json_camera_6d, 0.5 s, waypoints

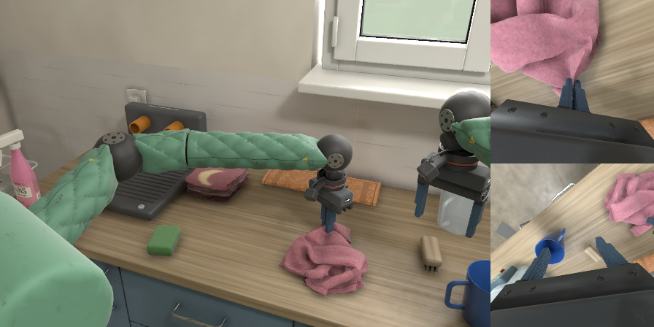R 377 106 857, 2 88 47, -72 -31 62, 86. L 210 159 1153, 2 88 47, -56 -38 74, 4. Camera 744, -2 -88 -47
{"right": {"position": [0.377, 0.106, 0.857], "rotation": [-0.693, 0.354, -0.629, -0.721, -0.311, 0.619], "gripper": 0.086}, "left": {"position": [0.210, 0.159, 1.153], "rotation": [-0.829, 0.276, -0.486, -0.559, -0.379, 0.738], "gripper": 0.004}}

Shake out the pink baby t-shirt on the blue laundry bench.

{"right": {"position": [0.348, 0.114, 0.872], "rotation": [-0.857, 0.258, -0.447, -0.516, -0.391, 0.763], "gripper": 0.080}, "left": {"position": [0.191, 0.139, 1.172], "rotation": [-0.579, 0.397, -0.712, -0.815, -0.259, 0.518], "gripper": 0.001}}
